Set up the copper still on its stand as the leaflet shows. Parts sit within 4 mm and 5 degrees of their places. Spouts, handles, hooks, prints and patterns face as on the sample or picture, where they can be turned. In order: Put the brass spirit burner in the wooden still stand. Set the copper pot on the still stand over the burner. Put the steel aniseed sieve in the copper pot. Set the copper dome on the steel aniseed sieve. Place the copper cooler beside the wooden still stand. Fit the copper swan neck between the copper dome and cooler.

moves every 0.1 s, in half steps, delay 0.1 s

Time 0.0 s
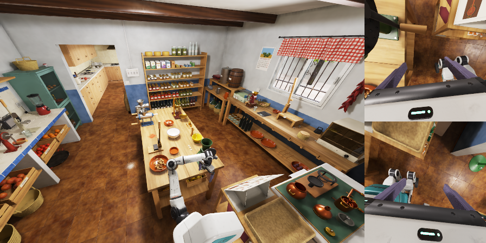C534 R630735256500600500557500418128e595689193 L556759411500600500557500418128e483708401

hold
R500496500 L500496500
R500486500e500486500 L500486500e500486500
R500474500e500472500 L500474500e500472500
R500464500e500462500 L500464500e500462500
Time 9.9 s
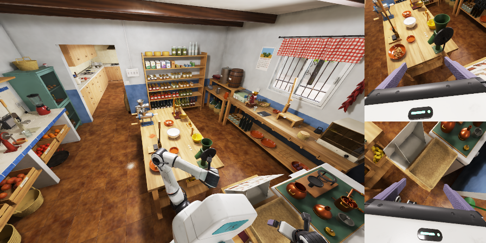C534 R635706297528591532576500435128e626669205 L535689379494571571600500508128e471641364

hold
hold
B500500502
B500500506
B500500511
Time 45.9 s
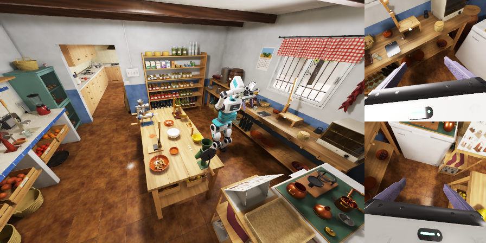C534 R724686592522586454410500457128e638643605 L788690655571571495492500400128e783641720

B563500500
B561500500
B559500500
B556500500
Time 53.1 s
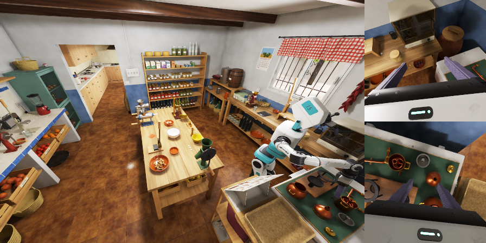C534 R794739357512597479411502455084e715681395 L885689498570571507510500401128e868641561

R456560423507506506500
R456560423506506504500
R454560424506506504500
R454560424509506505500
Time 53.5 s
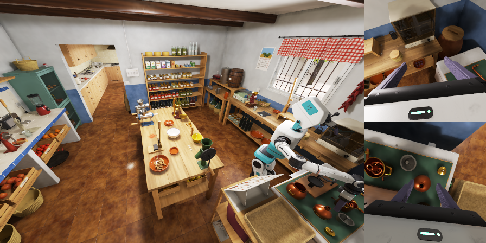C534 R784753339508599485409501459076e717688392 L885690498570571507510500401128e868641561

R456560423508506503500e533516485
R459558424506506504497e541520484
R466556436504504505500
R475554454501504504500
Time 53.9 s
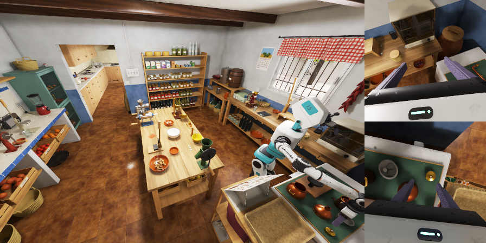C534 R775766323504600492407500463076e726693388 L885690498570571507510500401128e868642561

R487544473501502502497
R496532489
R501518497
R502508499
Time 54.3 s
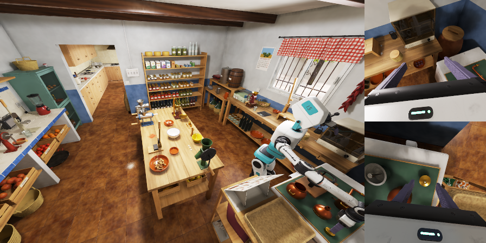C534 R773774320503600492407500464073e729697387 L885689498570571507510500401128e868642561

hold
hold
hold
R500518500
R500538500
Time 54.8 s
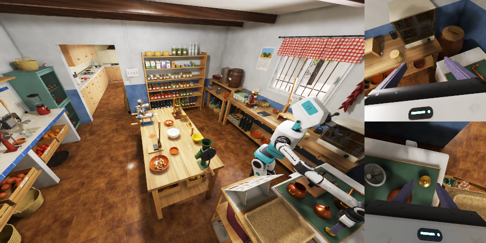C534 R773774319503600492407500464073e729698387 L885690498570571507511500401128e868641561

R499550498
R499552498
R500542500
R500528500
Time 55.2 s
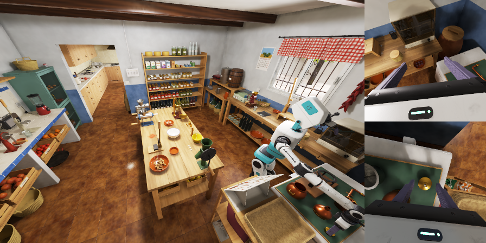C534 R773785319503600492407500464073e730703386 L885690498570571508511500401128e868641561

hold
R502502499
R502500499500500500460
R500500500500500500460
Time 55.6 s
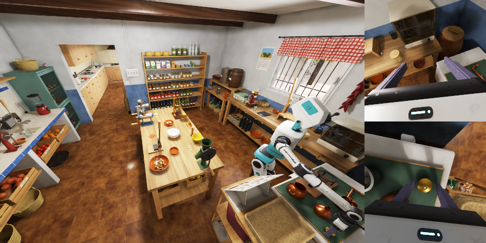C534 R773788319503600492407500464073e731704386 L885690498570571507511500401128e868641561

R498500501500500500460
hold
R500500500500500500460
R500500500500500500490
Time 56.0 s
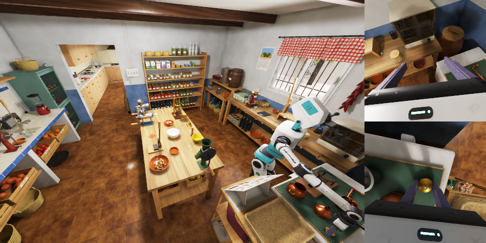C534 R773788319503600492407500464047e731703386 L885690498570571508511500401128e868641561

R500500500500500500490
R500500500500500500490
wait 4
R500480500
R501454502
R501426502
R501406502
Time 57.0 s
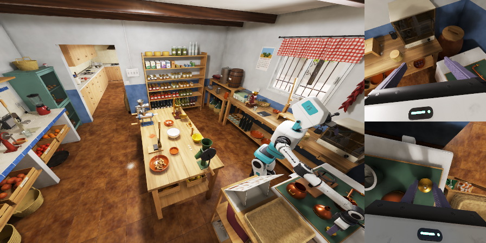C534 R773781320503600492407500464047e729700387 L885690498570571508511500401128e868641561

R505396507e499454507
R513400516e498450512
R535426540
R556456564
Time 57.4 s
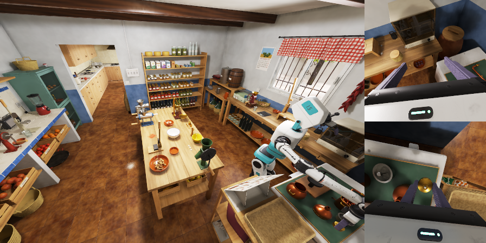C534 R775759322503600492407500464047e728690389 L885690498570571508511500401128e868641561

R567482576500500500500
R570496582
R570502582
R571502581e518482501
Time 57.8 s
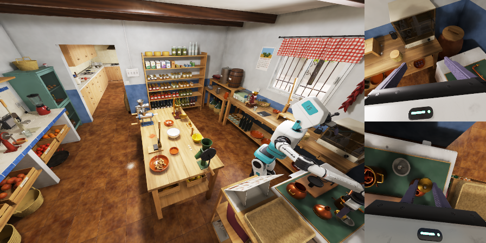C534 R790756340502600491407499464047e727686390 L885690498570571508511500401128e868641561

R574502582e529478501
R572502583
R571502581
R571500581
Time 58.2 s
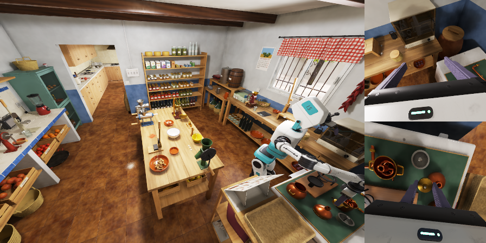C534 R806756358503600491407499464047e735682390 L885690498570571508511500401128e868641561

R570502582
R570502582e556482506
R571500581e561482508
R571500581e565484511
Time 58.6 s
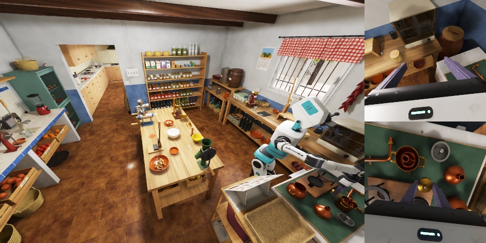C534 R821757376503600491407499464047e747679391 L885690498570571508511500401128e868641561

R570502582e568488514
R571500581e571490517
R571500581e575492521
R570502582e575494526
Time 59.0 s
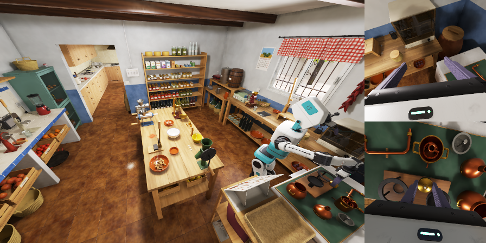C534 R837757395503600491407499464047e764676395 L885689498570571508511500401128e868641561

R570502582e575496532
R568502578e574498535
R560510569e565506532
R547520552e552510527
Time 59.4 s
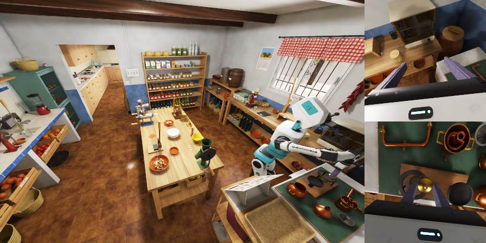C534 R852758413502600491407499464047e780676403 L885689498570571508511500401128e868641561

R527526530
R511526511
R503518501
R498508501
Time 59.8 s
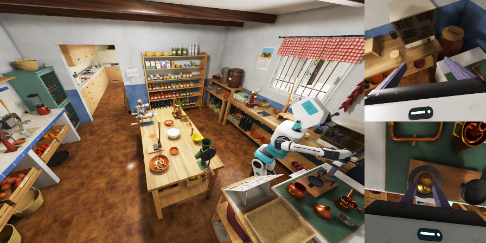C534 R858763419503600492407500464047e785679405 L885690498570571508511500401128e868641561

hold
hold
hold
R498510501
